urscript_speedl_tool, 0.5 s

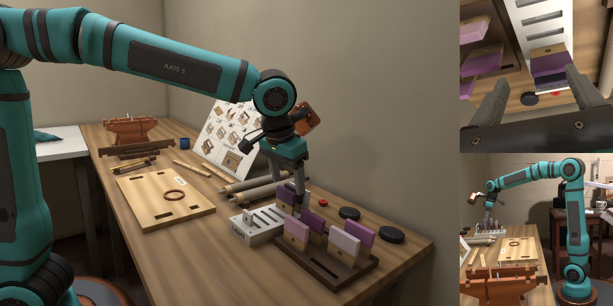R 144 262 589, 25 95 16, -54 0 84, 70. Camera 386, 1 31 95, 100 -2 0

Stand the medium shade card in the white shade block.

speedl(in_tool([0.026, -0.131, 0.017, 0.00, 0.01, 0.00]), a=5)
rq_move(92)
